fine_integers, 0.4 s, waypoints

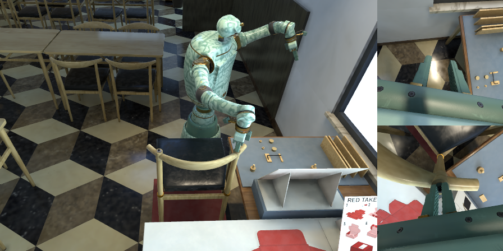R 493 -618 1079, 0 0 -100, -16 99 0, 8. L 518 246 1225, 49 13 -86, 27 -96 1, 32. Base. Camera 725 -1537 1976, -37 67 -65, 85 52 5
49297,-61847,107923,2585,-31277,57,835,51799,24552,122476,-29439,-4047,-8037,3219,0,0,0

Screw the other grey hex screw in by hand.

49412,-61797,108065,-3711,-31271,78,26,51809,24561,122480,-29440,-4049,-8039,3219,13,-8,-3
